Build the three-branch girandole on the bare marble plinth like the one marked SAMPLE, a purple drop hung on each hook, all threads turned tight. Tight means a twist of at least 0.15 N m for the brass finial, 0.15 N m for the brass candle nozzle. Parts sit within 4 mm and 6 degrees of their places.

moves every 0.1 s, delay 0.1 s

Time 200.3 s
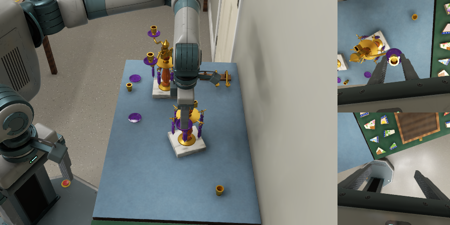C546 R434665344500600500449500414128e370610290 L512708442501600506508506400040e506632523

L499500501499449497500
hold
L499500501500490499500
hold
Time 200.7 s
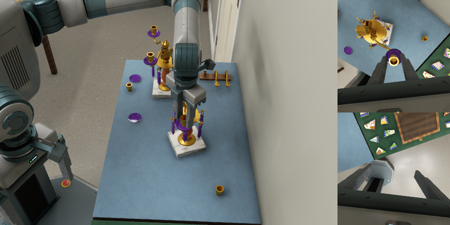C546 R434665344500600500449500414128e370610290 L512708442501600506566504425040e506632523

L499498500500499500500
hold
hold
L499499500500524501483
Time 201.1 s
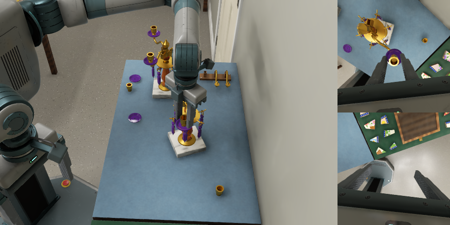C546 R434665344500600500449500414128e370610290 L512708442501600506568504427040e506632523

L499499500500548503500
L499500500501566504500e501502497
L499499501501572504500
L499500501501574504500
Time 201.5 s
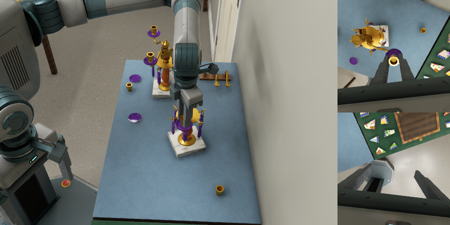C546 R434665344500600500449500414128e370610290 L512708442501600506534505406028e506633523

L498499501501575504494e500499499
L499500501501575504500
L499499501501575504500
L499499501501575504500e501500496
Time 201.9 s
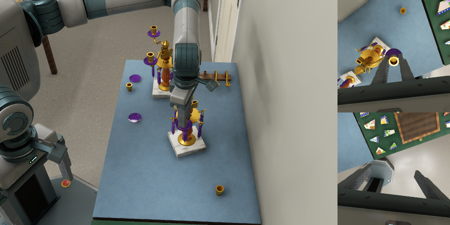C546 R434665344500600500449500414128e370610290 L512708442501600506452505413028e506632523

L500499502501575504500
L500500502502575504500
L499500502502575504500e501500498
L499500502501575504500
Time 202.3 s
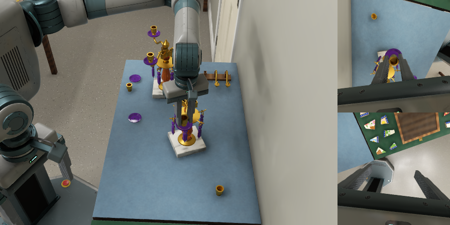C546 R434665344500600500449500414128e370610290 L512708442501600505402502479028e506633523

L499500502501575504500
L499500502501575504500e501501497
L500500501501575504500
L500500501501575504500
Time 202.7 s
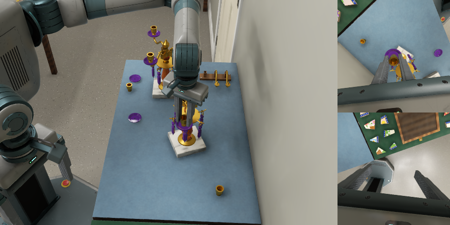C546 R434665344500600500449500414128e370610290 L512708442501600506420497560028e506633523

L500500501501575504500e500500498
L499500501501575504500
L499500501501575504500
L499499501501575505500e500499501
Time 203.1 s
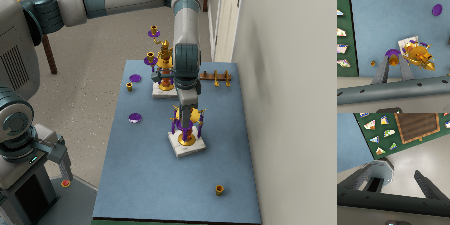C546 R434665344500600500449500414128e370610290 L512708442501600506493494600028e506633522

L499499501500575505500
L499499501501575504500
L499499501501571504500e501501497
L500499501501551503500
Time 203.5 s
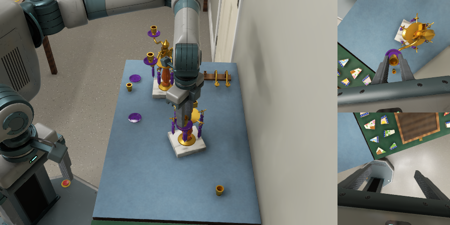C546 R434665344500600500449500414128e370610290 L512708442501600506570495571028e506633523

L500499501500528502500
L499500500500511500500
hold
hold
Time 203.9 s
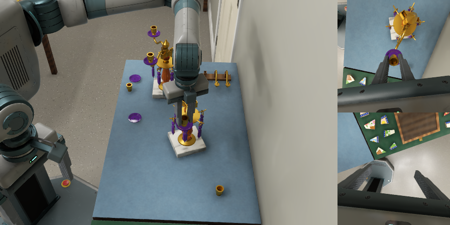C546 R434665344500600500449500414128e370610290 L512708442501600506594497533028e506633523

L499499500500500500500
L499499501500487499512
L499499501499465498500
L499499501499444497500e500499499
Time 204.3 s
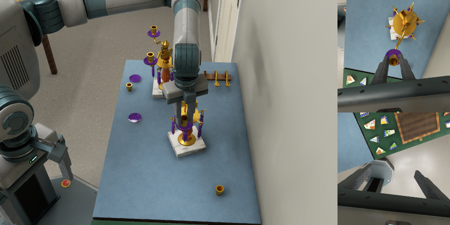C546 R434665344500600500449500414128e370610290 L512708442501600506594497535040e506633523

L499499500499432496500
L499499500499428496500
L499499500499426495500
L499499500499426495500e501500497
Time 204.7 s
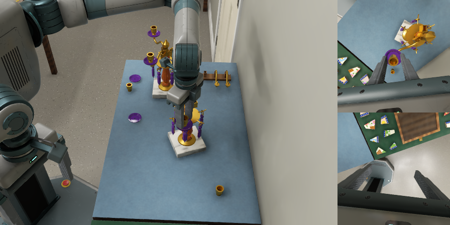C546 R434665344500600500449500414128e370610290 L512708442501600506550494586040e506633523

L499499501499426496500
L499499500499426496500
L499500501499426496500e500499499
L499499500499426495500
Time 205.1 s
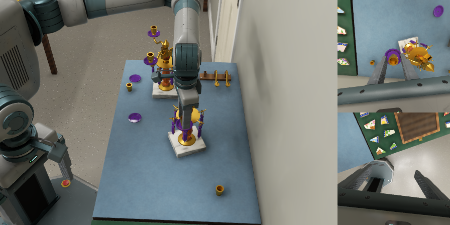C546 R434665344500600500449500414128e370609290 L512708442501600506469495595040e506633523

L499498500499426495500
L499498500499426496500
L499499500499426496500e501498498
L499500501499426496500
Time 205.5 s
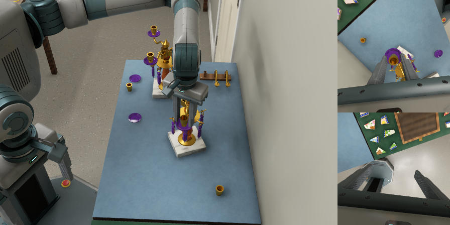C546 R434665344500600500449500414128e370610290 L512708442502600506408499540040e506633523

L499499500499426496500
L498500501499426496500
L499499500499426496500e501501497
L499499501499426496500
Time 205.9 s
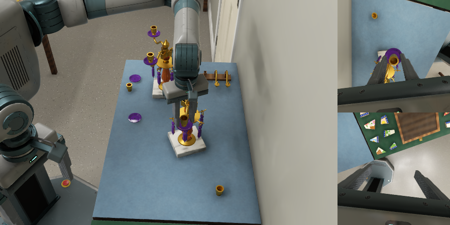C546 R434665344500600500449500414128e370610290 L512708442501600506409504458040e506633523

L499499500499426496500
L499499501499426496500e500500497
L499499500499426495500
L499498500499426495500
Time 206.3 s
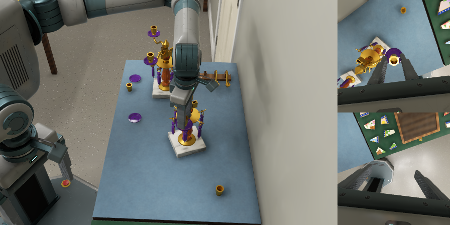C546 R434665344500600500449500414128e370609290 L512708442501600506471506404040e506633523

L498498500499426496500e501500496
L499499500499439497500
L499500501499461498500
hold
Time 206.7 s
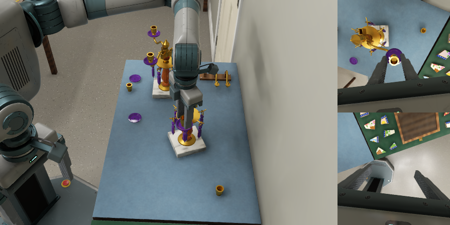C546 R434665344500600500449500414128e370610290 L512708442501600506550505414040e506632523

hold
hold
hold
L499499500501524501479
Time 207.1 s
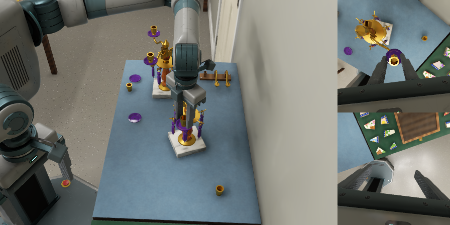C546 R434665344500600500449500414128e370610290 L512708442501600506563504423040e506633523

L499499500501547503500e501500497
L499499500501566504500
L499499500501572504500
L499499501501574504500e500499499
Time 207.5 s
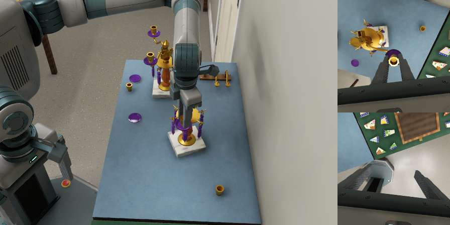C546 R434665344500600500449500414128e370610290 L512708442501600506528505404028e506633523

L499499501501575504500
L499499501501575504500
L499499501501575504500e501500497
L499499501501574504500
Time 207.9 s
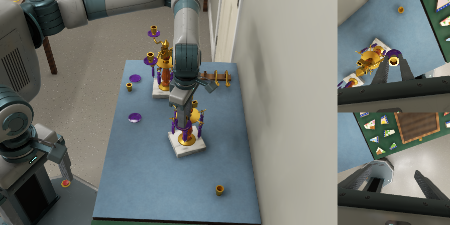C546 R434665344500600500449500414128e370611290 L512708442501600506446505416028e506633523

L499499501502574504500
L499499501502575504500e501499498
L499499502501575504500
L500499502501575504500
